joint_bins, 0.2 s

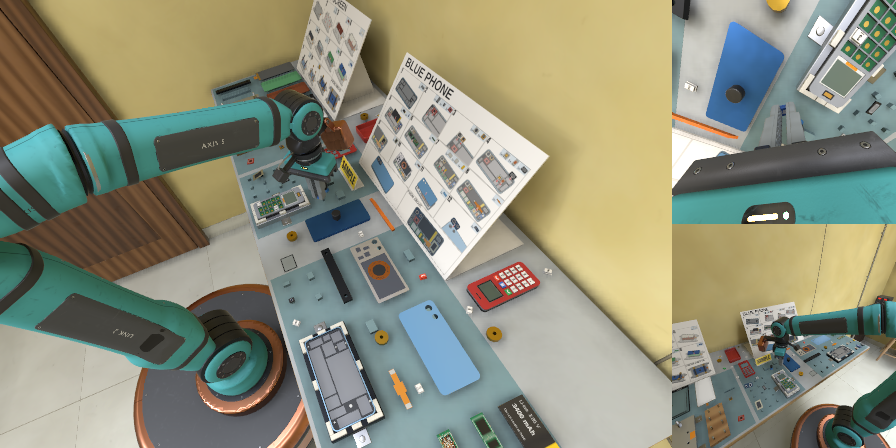R joints -46 -16 127 0 69 -20, 348 297 48, 0 0 -100, -91 41 0, 8. Camera 496 -282 646, -13 62 -77, 99 2 -15

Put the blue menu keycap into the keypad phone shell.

122 123 125 128 136 193 17
